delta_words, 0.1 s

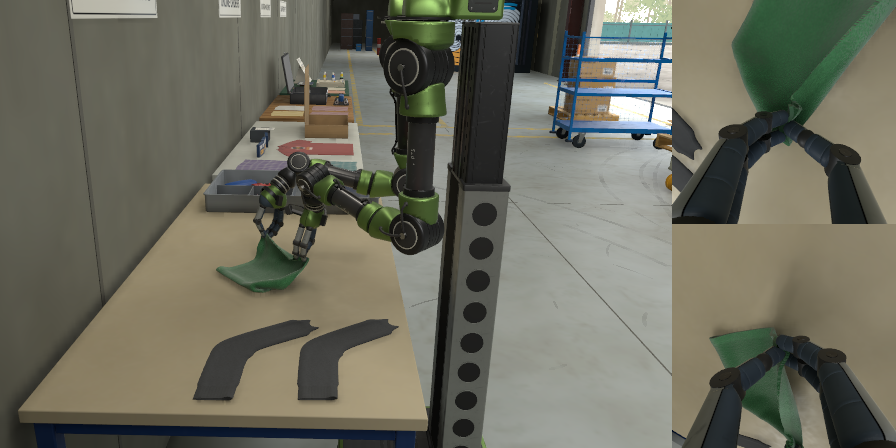R -208 648 1793, -19 97 -12, 80 23 55, 0, tips 0 -7 144, 12 0 146, -12 5 147. L -88 648 1616, -27 95 -15, 33 24 91, 0, tips 0 9 144, 12 -4 147, -12 -3 146. Base. Camera 1556, 1 32 95, 100 -2 0

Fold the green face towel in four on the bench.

R left 1 up 6 tipaway 0t500526484i500479488m500477487 L left 1 up 6 near 1 tipaway 0 open 1t500475485i500522487m500520489 B500500500
